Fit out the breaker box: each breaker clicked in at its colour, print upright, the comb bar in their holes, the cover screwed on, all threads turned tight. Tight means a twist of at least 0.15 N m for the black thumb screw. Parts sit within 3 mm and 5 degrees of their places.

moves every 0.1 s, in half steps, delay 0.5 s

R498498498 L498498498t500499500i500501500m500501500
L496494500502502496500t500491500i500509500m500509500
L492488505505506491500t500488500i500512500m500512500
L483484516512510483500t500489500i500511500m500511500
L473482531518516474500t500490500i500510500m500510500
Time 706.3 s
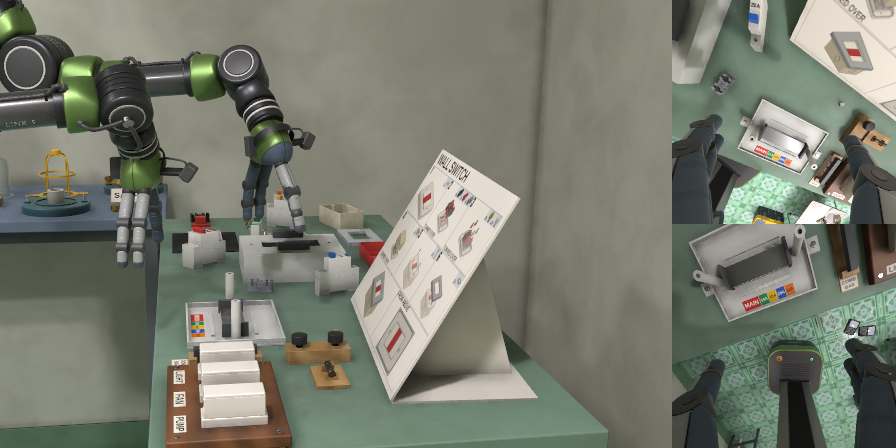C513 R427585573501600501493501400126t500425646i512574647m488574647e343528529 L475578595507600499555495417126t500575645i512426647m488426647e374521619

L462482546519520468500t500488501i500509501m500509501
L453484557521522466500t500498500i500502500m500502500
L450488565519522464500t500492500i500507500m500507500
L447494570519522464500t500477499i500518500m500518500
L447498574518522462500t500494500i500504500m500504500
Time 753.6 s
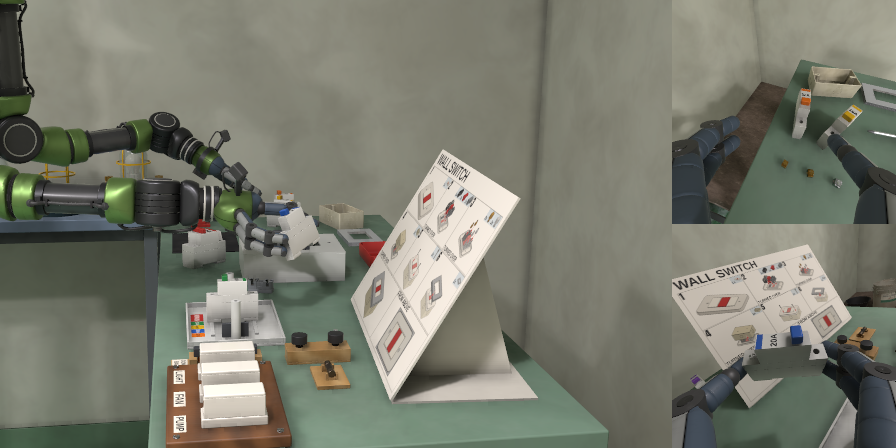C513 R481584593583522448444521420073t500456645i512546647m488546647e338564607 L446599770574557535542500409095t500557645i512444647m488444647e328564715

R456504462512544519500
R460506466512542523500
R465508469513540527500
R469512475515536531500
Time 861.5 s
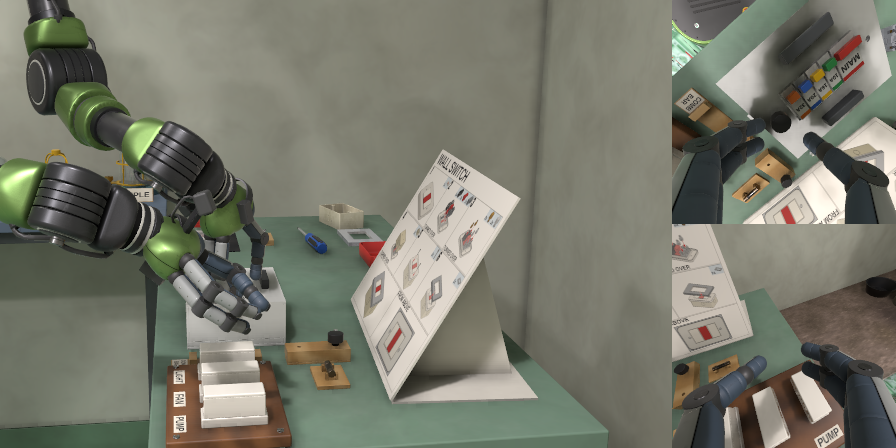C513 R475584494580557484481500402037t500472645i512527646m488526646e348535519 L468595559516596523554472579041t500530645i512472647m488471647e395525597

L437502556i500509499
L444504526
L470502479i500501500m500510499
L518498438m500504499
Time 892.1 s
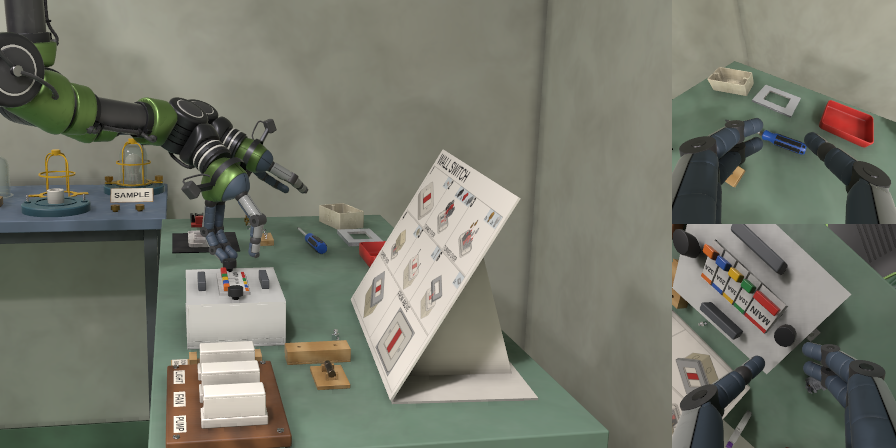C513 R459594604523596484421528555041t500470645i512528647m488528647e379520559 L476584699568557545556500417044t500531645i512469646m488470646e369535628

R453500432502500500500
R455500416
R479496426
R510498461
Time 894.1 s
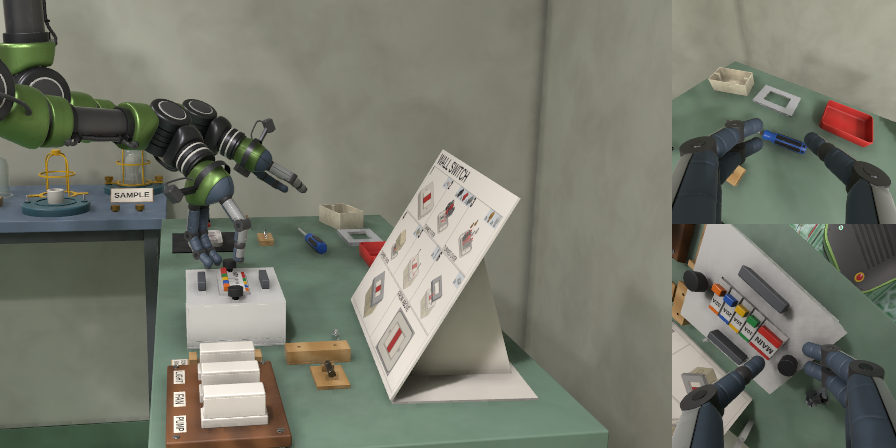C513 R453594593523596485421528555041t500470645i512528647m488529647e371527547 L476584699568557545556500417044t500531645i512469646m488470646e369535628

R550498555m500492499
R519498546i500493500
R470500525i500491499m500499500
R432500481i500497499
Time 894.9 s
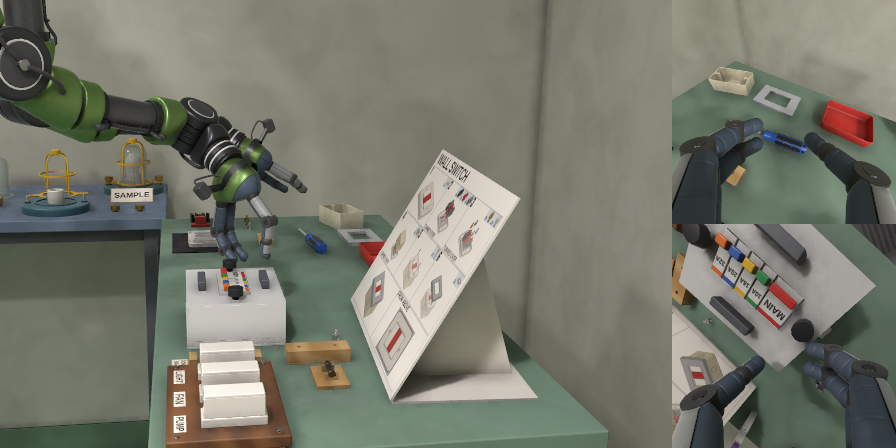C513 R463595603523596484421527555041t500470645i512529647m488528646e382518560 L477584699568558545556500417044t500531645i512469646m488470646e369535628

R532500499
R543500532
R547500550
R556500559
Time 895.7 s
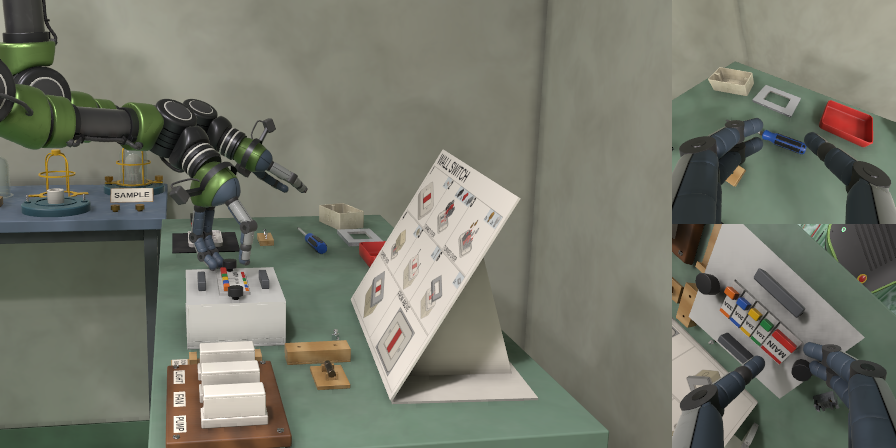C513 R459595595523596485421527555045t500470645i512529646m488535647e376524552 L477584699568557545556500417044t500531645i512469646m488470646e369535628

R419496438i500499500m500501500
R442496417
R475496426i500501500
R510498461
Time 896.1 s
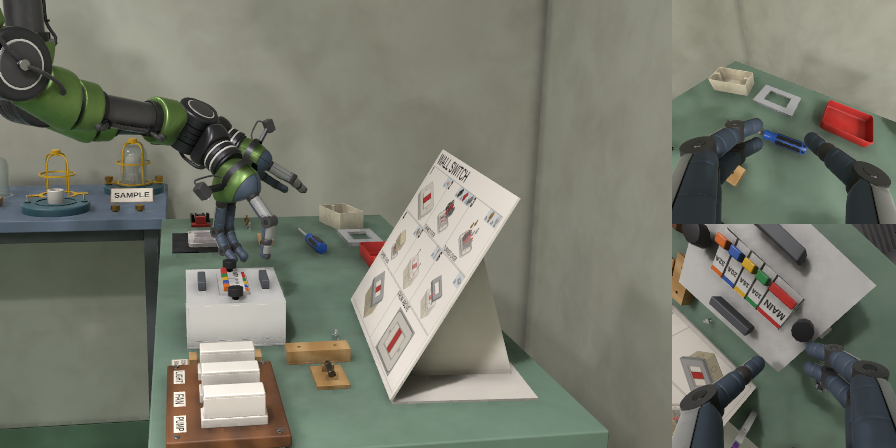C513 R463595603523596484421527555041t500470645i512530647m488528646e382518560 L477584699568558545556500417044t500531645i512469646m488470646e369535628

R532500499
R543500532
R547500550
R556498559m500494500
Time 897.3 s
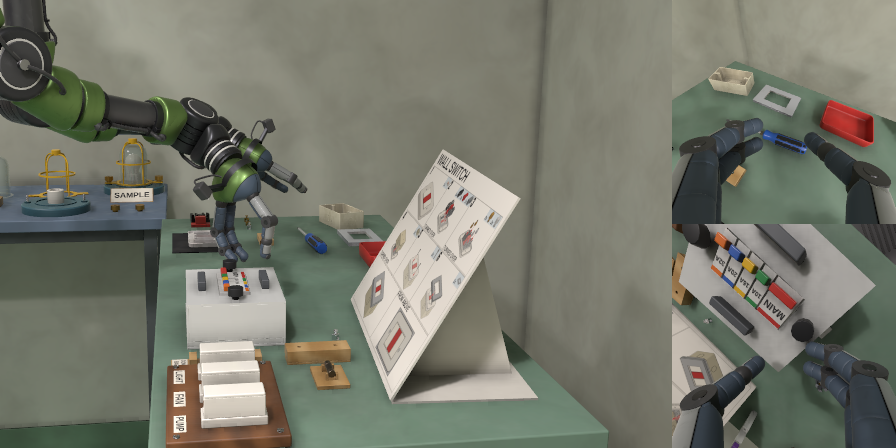C513 R463595604523596484421527555041t500470645i512529647m488528647e382518560 L477584699568558545556500417044t500531645i512469646m488470646e369535628

hold
hold
R472500461500500498500
R450498427
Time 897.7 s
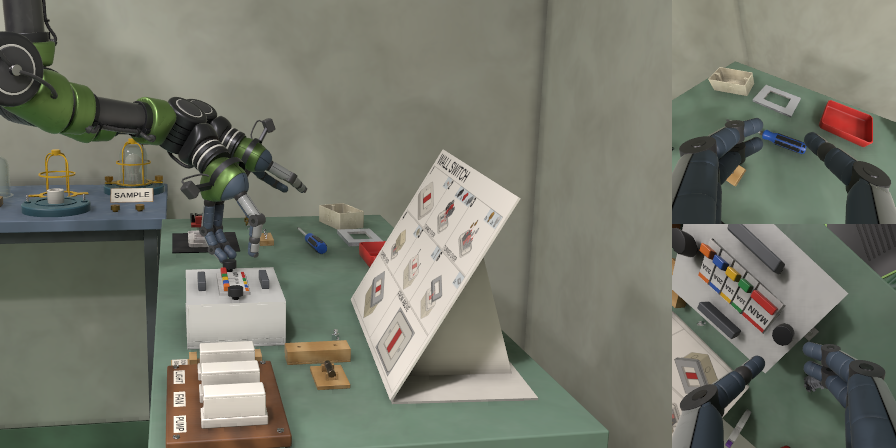C513 R459595604523596485421528555041t500470645i512529647m488529647e380520559 L476584699568557545556500417044t500531645i512469646m488470646e369535628

R453500410
R478496424
R508498459
R530500497
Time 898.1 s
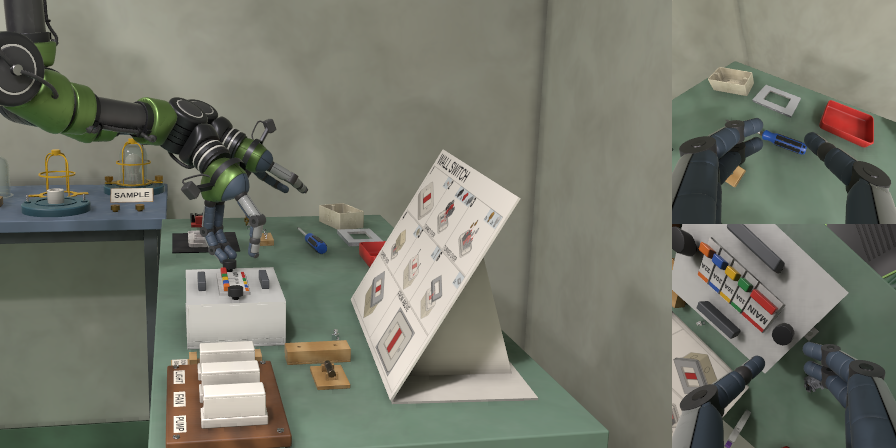C513 R459595603523596485421528555041t500470645i512529647m488529647e379520558 L477584699568558545556500417044t500531645i512469646m488470646e369535628

R543500530
R547498552
R556498561m500494500
R552500557m500490499
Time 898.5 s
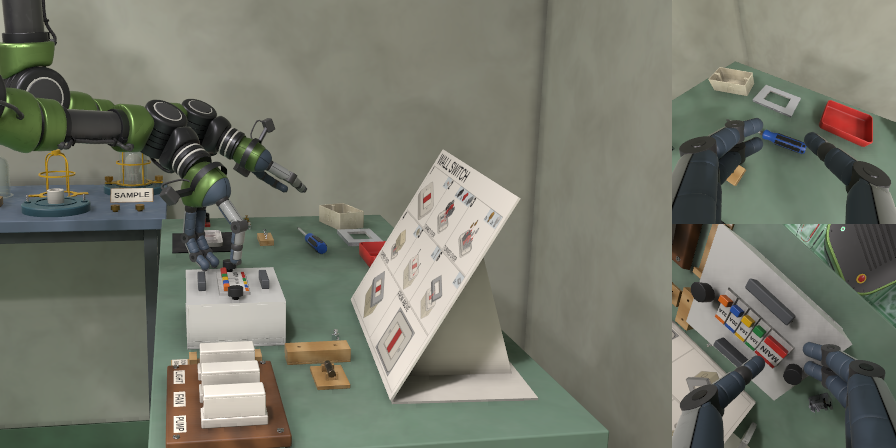C513 R454595591524596485421528555041t500470645i512529647m488529647e371528546 L476584698568557545556500417044t500531645i512469646m488470646e369535628

R521498550
R472500525i500490499m500499500
R434500480i500496499
R419496438i500499500
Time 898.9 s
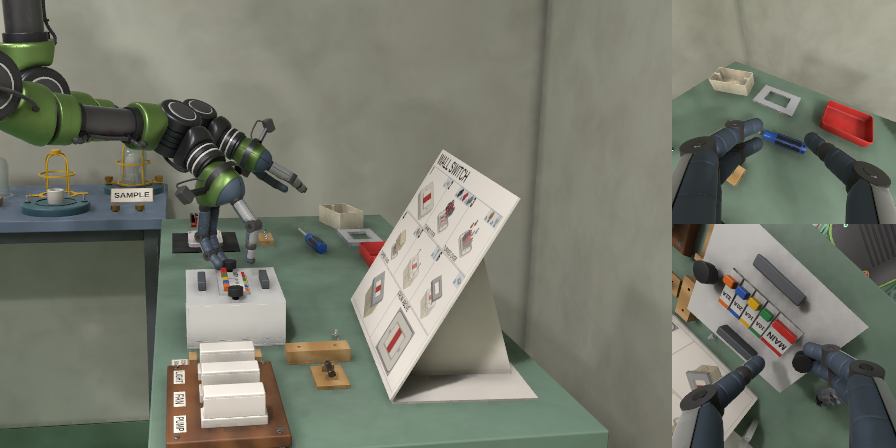C513 R460595597523596484421528554046t500470645i512535647m488533647e378522554 L476584699568557545556500417044t500531645i512469646m488470646e369535628

R442496417m500501500
R475496426
R510498461
R532500499
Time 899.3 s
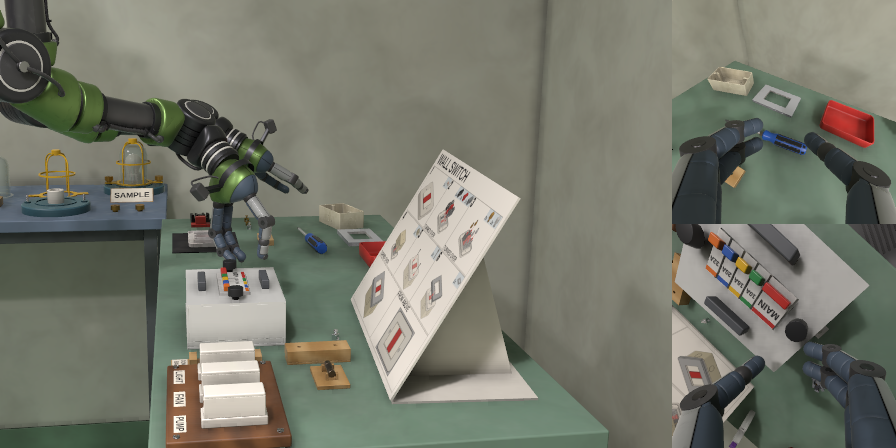C513 R460595603523596484421528555041t500470645i512528647m488528647e379520558 L477585699568558545556500417044t500531645i512469646m488470646e369535628

R543500532
R547500550
R556498559m500494500
R552500555m500491500
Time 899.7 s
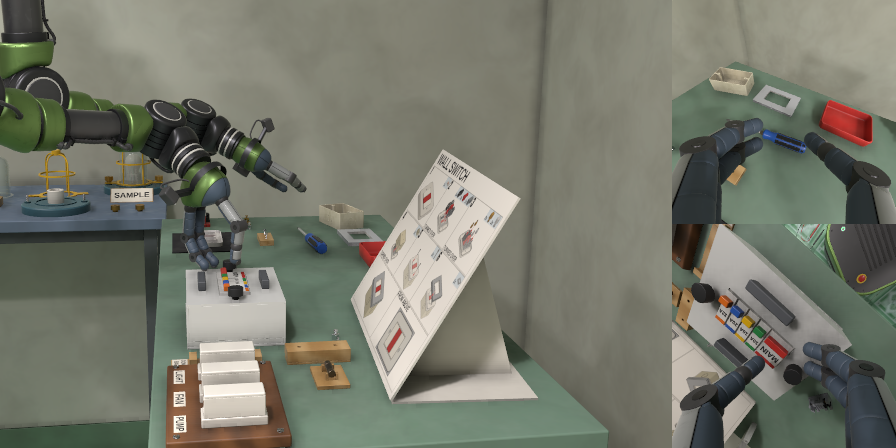C513 R454595591524596485421528555041t500470645i512529647m488529647e371528546 L476584698568557545556500417044t500531645i512469646m488470646e369535628

R519498548
R472500525i500489499m500499500
R434500480i500496499
R421496437
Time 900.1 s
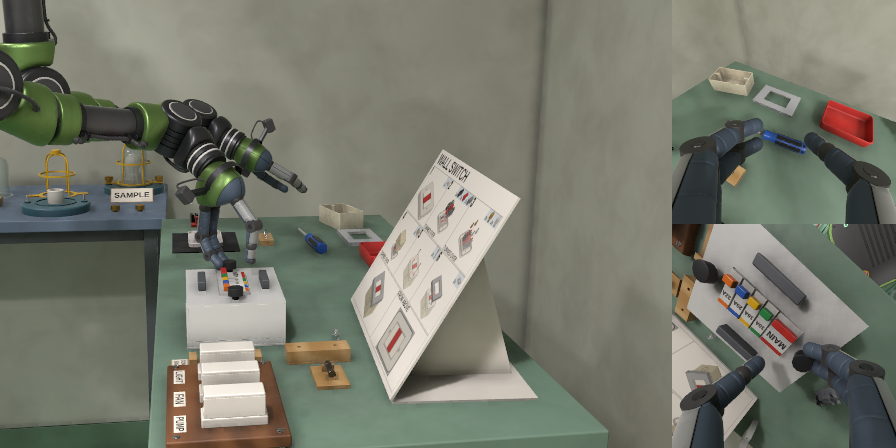C513 R460595597523596484421528554046t500470645i512535647m488533647e378522554 L476584699568557545556500417044t500531645i512469646m488470646e369535628

R442496419i500501500
R475496426
R510498461
R532500499
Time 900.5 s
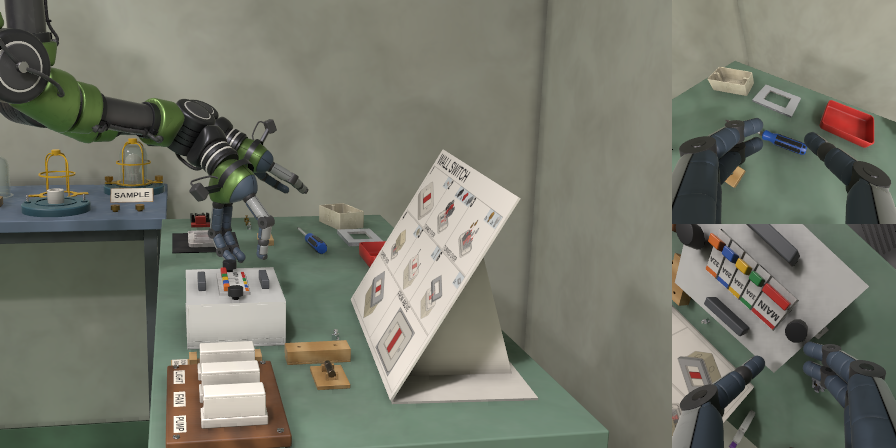C513 R460595602523596484421528555041t500470645i512528647m488528647e379521557 L477585699568558545556500417044t500531645i512469646m488470646e369535628

R543500532
R547500550
R556498561m500494500
R552500555m500491499
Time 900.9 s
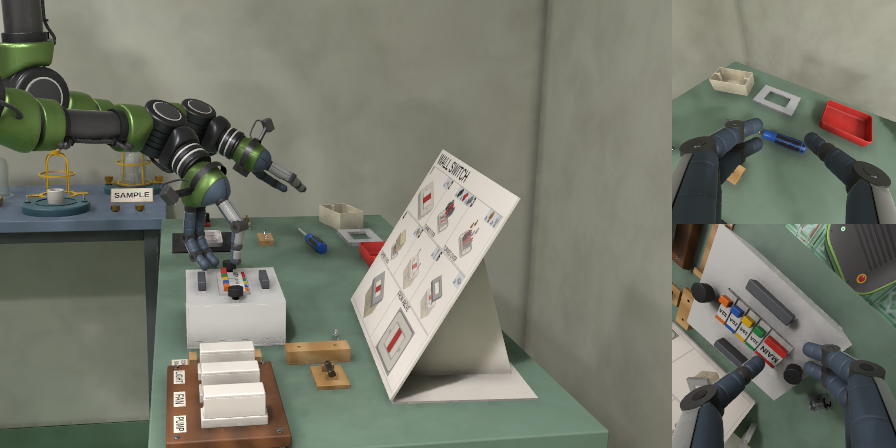C513 R454595591524596485421528555041t500470645i512529647m488529647e371528546 L476584698568557545556500417044t500531645i512469646m488470646e369535628

R519498548
R472500525i500490499m500499500
R434500480
R421498437i500499500
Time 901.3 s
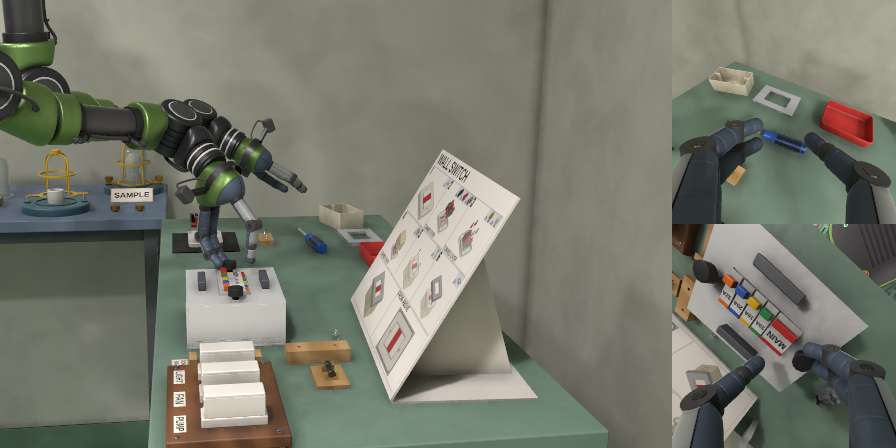C513 R460595597523596484421528554046t500470645i512535647m488533647e378522554 L476584699568557545556500417044t500531645i512469646m488470646e369535628

R442496417
R475496426
R510498461
R532500499
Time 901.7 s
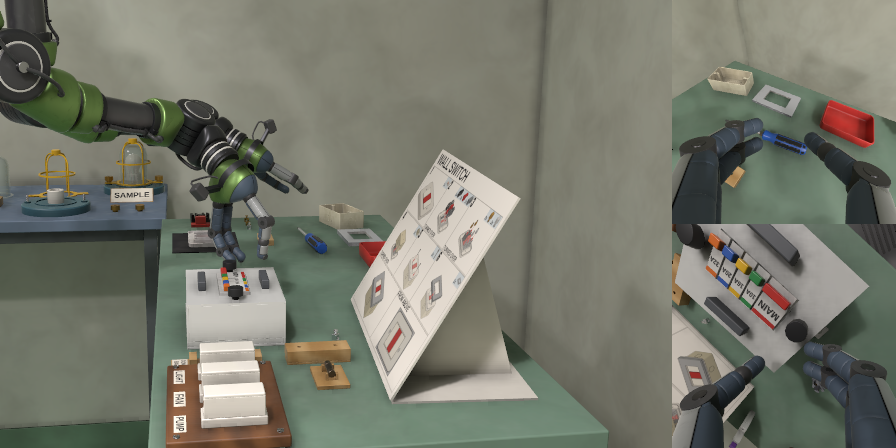C513 R460595602523596484421528555041t500470645i512528646m488528647e379521558 L477585699568558545556500417044t500531645i512469646m488470646e369535628

R543500532
R547498550
R556498563
R552498559m500490499
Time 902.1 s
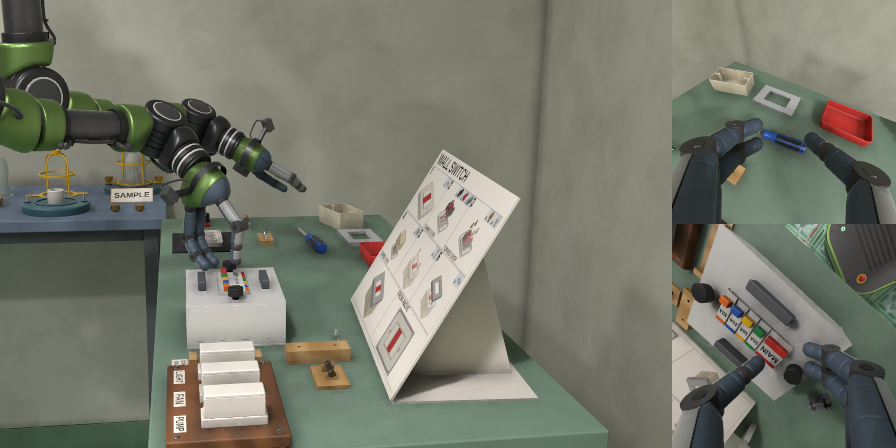C513 R454595591524596485421528555041t500470645i512529647m488529647e371528546 L476584698568557545556500417044t500531645i512469646m488470646e369535628

R524496556m500491499
R481500534i500489499m500498500
R461502516i500495499
R466498503i500499500m500502500
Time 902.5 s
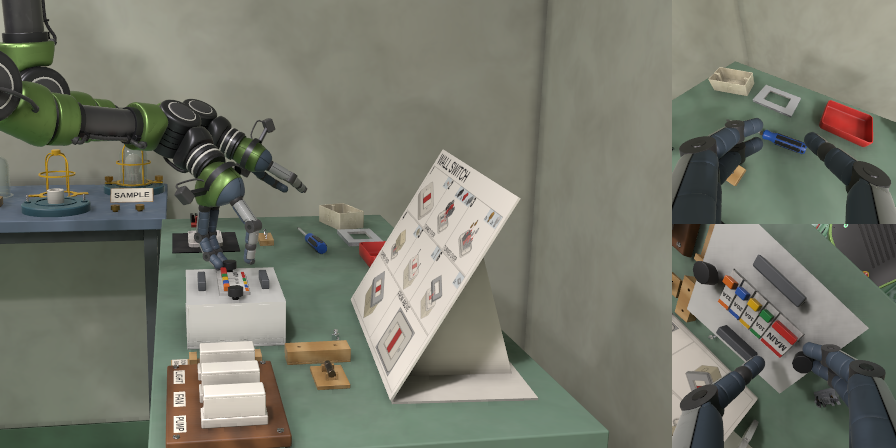C513 R460595596522596483421528554046t500470645i512532646m488534647e378523554 L476584699568557545556500417044t500531645i512469646m488470646e369535628

hold
hold
hold
hold
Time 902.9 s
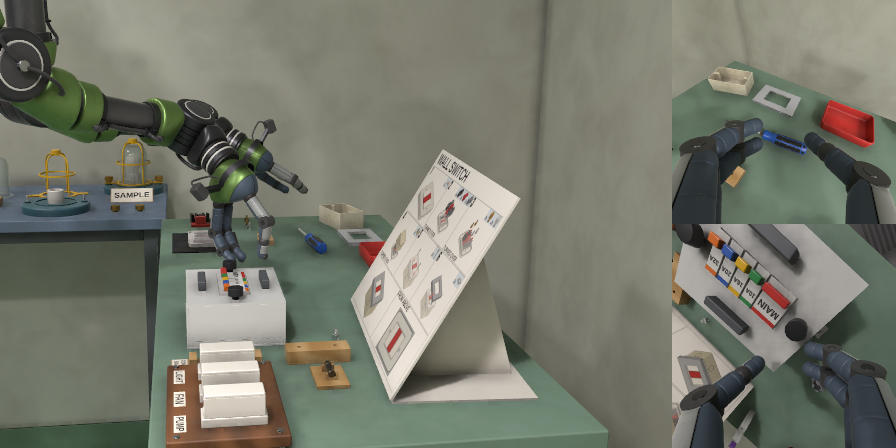C513 R461595604523596484421528555040t500470645i512528646m488528647e380519559 L477585699568558545556500417044t500531645i512469646m488470646e369535628

hold
hold
R498498498
hold
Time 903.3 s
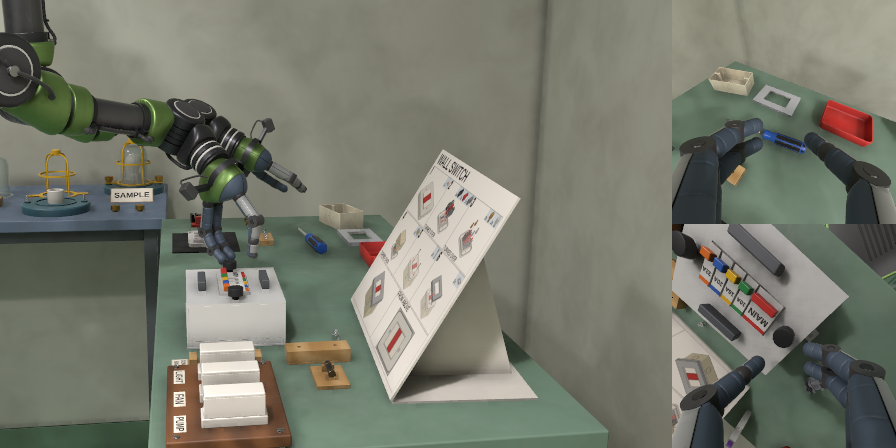C513 R459595604524596485421528555041t500470645i512529647m488529647e379520559 L476584699568557545556500417044t500531645i512469646m488470646e369535628

hold
hold
hold
R472496463
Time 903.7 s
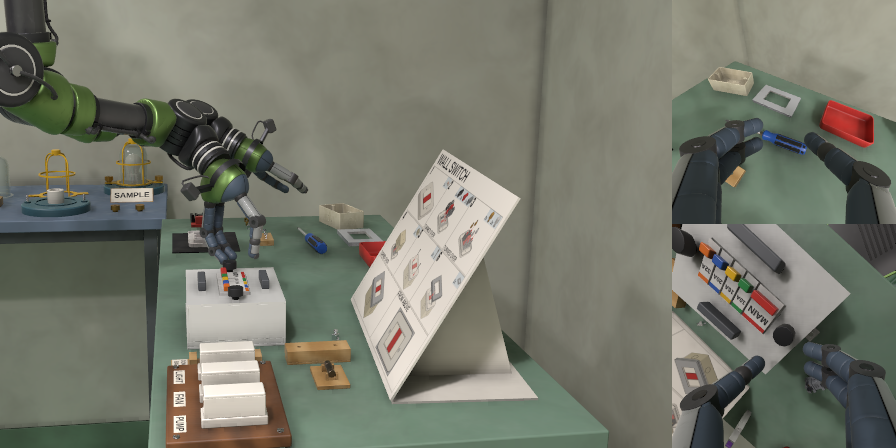C513 R459595604524596485421528555041t500470645i512529647m488529647e379520559 L477584699568558545556500417044t500531645i512469646m488470646e369535628

R451494429
R453496410
R476494422
R506496459
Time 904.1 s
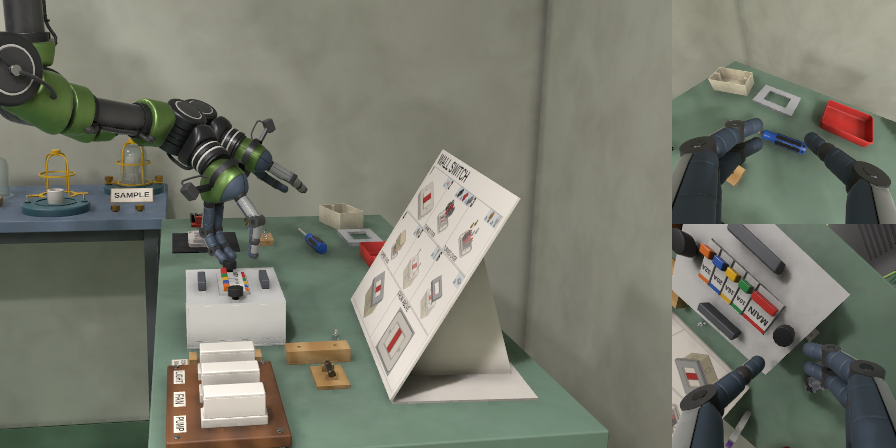C513 R459595604524596485421528555041t500470645i512529647m488529647e380520559 L477584699568557545556500417044t500531645i512469646m488470646e369535628

R530498499
R543500532498500500500
R547500552
R556496563m500495500
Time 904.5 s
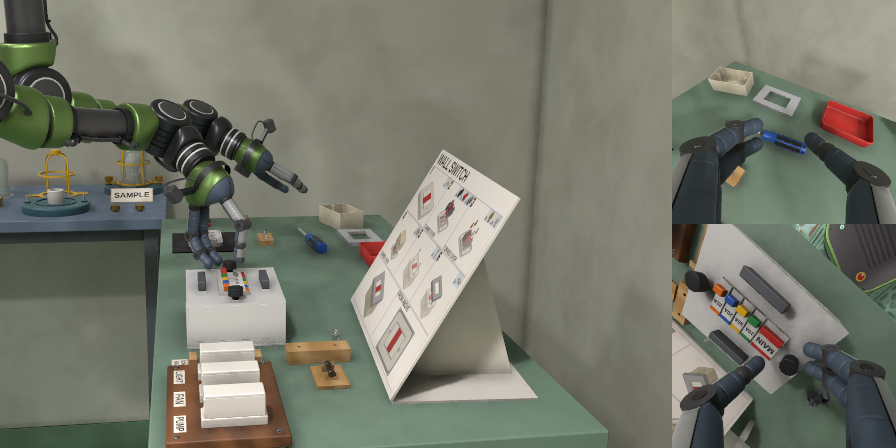C513 R454594592524596485421528555041t500470645i512529647m488529647e371527547 L476584699568557545556500417044t500531645i512469646m488470646e369535628

R554498559m500490499
R522494556m500491499
R477498530i500489499m500497500
R436500482
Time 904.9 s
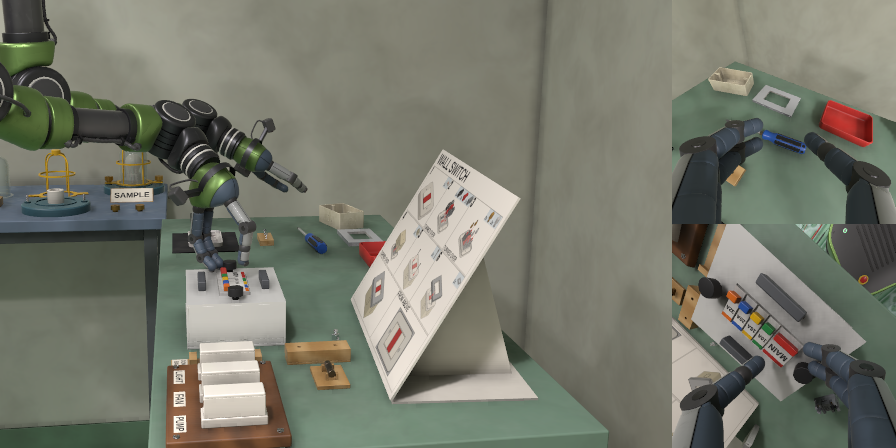C513 R458595594523596484421528554046t500470645i512529647m488537647e375525551 L476584699568557545556500417044t500531645i512469646m488470646e369535628

R423498437i500498500m500501500
R442496417m500501500
R472496424i500501500
R508498461
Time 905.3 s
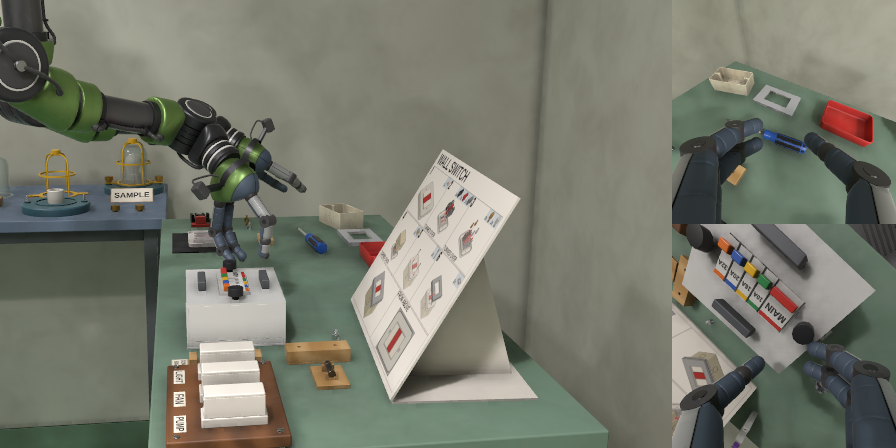C513 R463595603523596484421528554041t500470645i512530647m488527646e382518560 L477584699568558545556500417044t500531645i512469646m488470646e369535628

R532500499
R543500532
R547498550
R559496564
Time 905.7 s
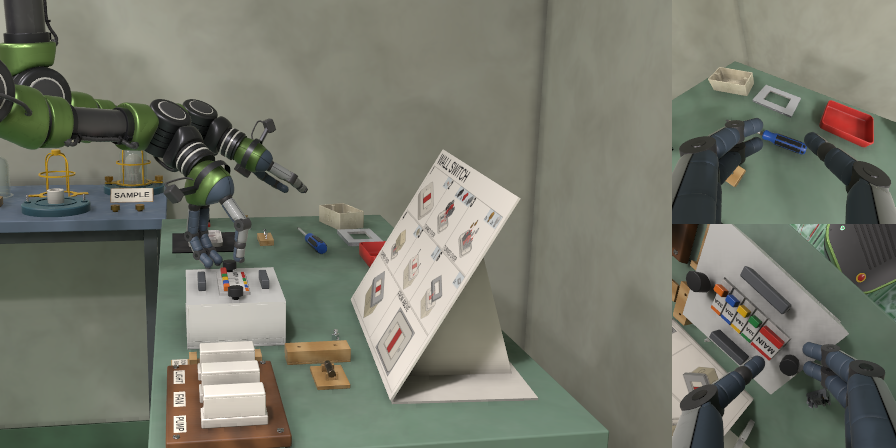C513 R453594592524596485421528555041t500470645i512529647m488528647e371527547 L476584699568557545556500417044t500531645i512469646m488470646e369535628

R554498561m500490499
R521496554m500491499
R481498536i500489499m500497500
R459500516m500501500
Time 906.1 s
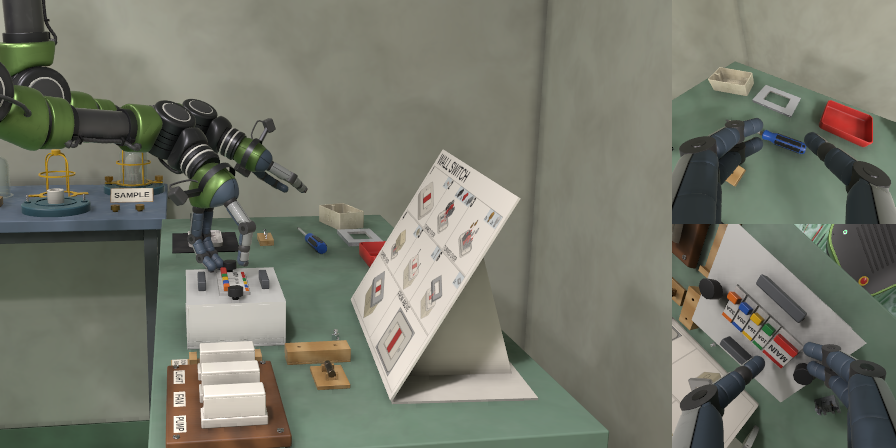C513 R458595594523596484421528554046t500470645i512529647m488537647e375525551 L476584699568557545556500417044t500531645i512469646m488470646e369535628

Ri500498500
Rm500501500
hold
hold
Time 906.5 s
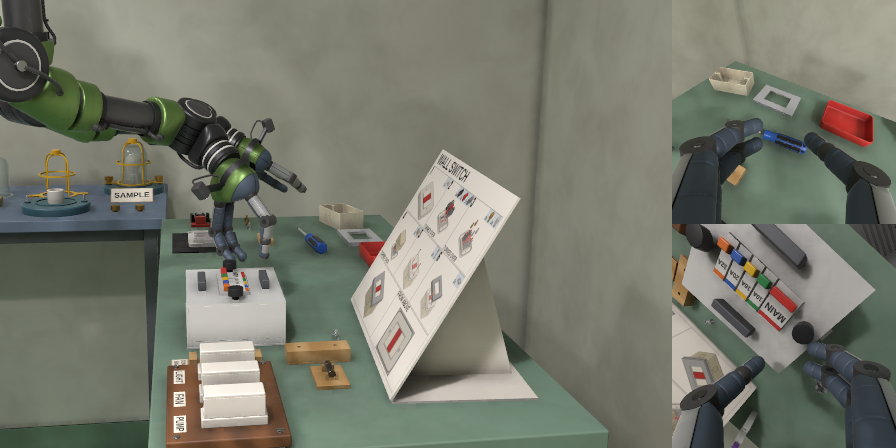C513 R463595603523596484421528554041t500470645i512531647m488527646e382518560 L477584699568558545556500417044t500531645i512469646m488470646e369535628

hold
hold
R498500496502490504500t500504500i500496500m500496500
R495500490503480508500t500505500i500495500m500495500
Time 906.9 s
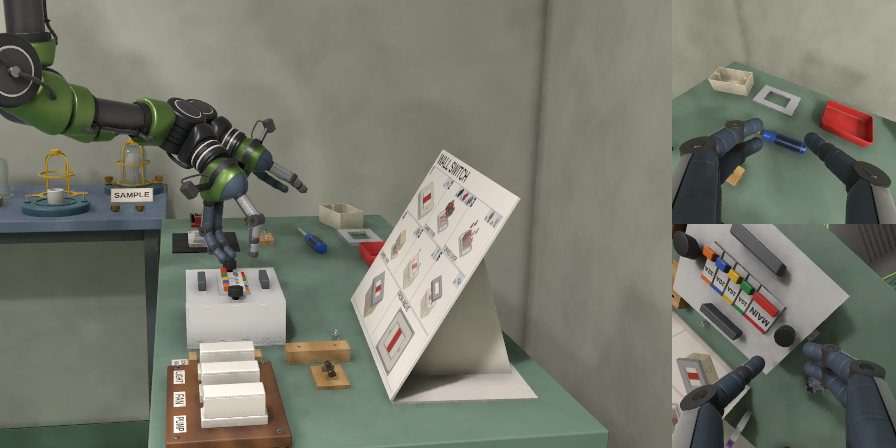C513 R459594603524596484421529555041t500470645i512529647m488529647e379520559 L476584699568557545556500417044t500531645i512469646m488470646e369535628

R493502487505472512500t500505500i500495500m500495500
R492500485506466516500t500502500i500499500m500499500
R494502484506462516500t500507498i500495499m500495499
R494502484506460518500t500503499i500498499m500498499
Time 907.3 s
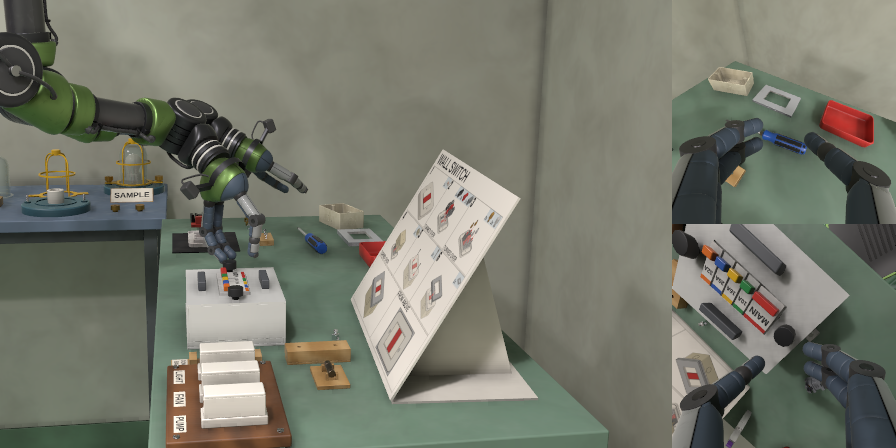C513 R459595604523596485420528554040t500471645i512528647m488528647e379520558 L477584699568558545556500417044t500531645i512469646m488470646e369535628

R494502484506460518500t500508498i500494499m500494499
R494502484506462518500t500497501i500500501m500501501
R494502482508462517500m500501501
R496502484508462515500
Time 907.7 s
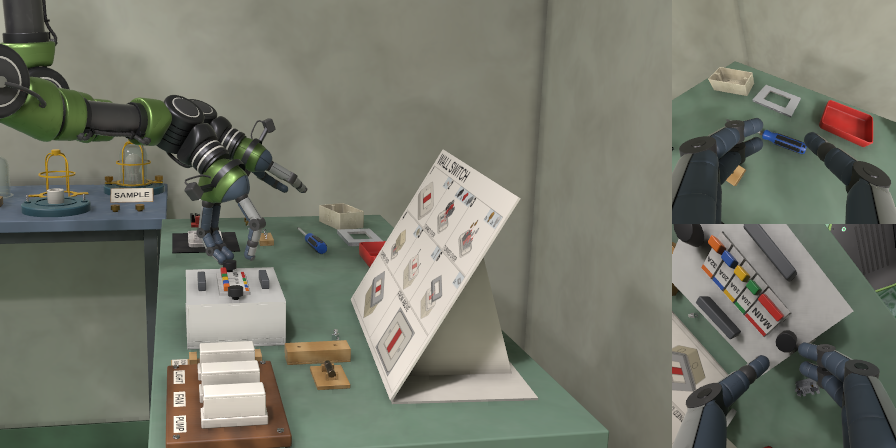C513 R458595602517598491410520539030t500477645i512523646m488524646e376524552 L476584699568557545556500417044t500531645i512469646m488470646e369535628

R495502486505466514500
R495500488505474512500
R495498492503484508500
hold
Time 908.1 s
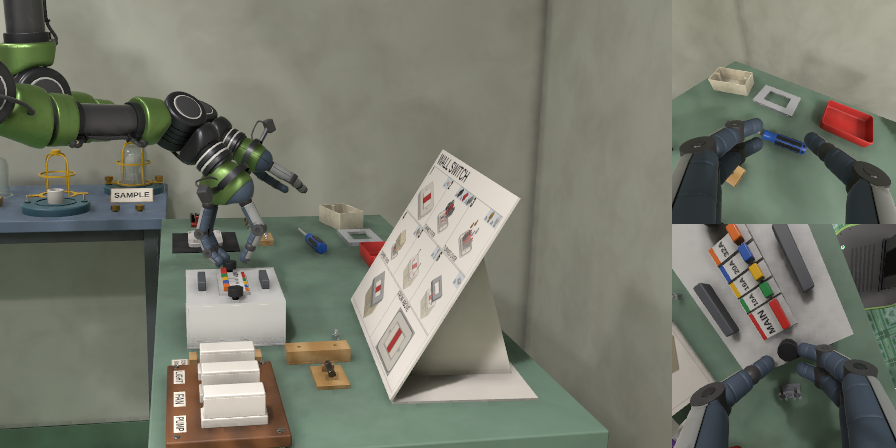C513 R458596600509600497402509519027t500478645i512523647m488522646e374527546 L477584699568557545556500417044t500531645i512469646m488470646e369535628

hold
hold
hold
hold
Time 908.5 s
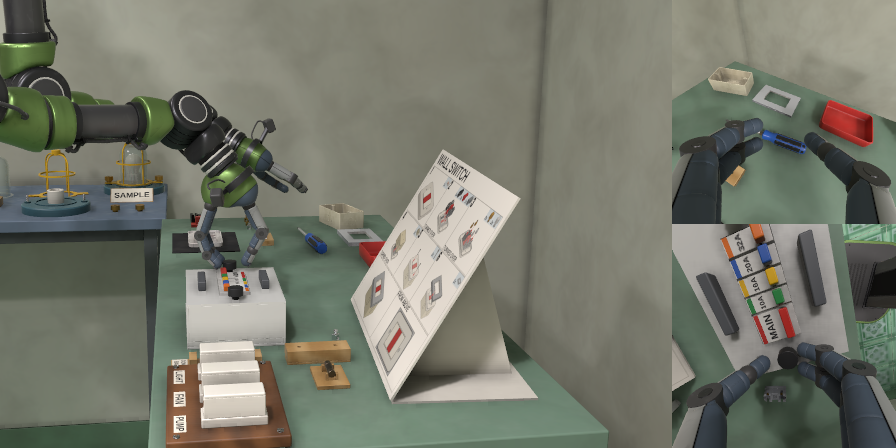C513 R457596598502600500400502503029t500476645i512523647m488522647e373528543 L477584699568557545556500417044t500531645i512469646m488470646e369535628

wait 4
Rt500504500i500494499m500495500
R496500498
Rt500505500i500494500m500495500
Rt500504500i500495500m500495500
Rt500504500i500495500m500498500
R498498498500502500500t500504500i500495500m500501500
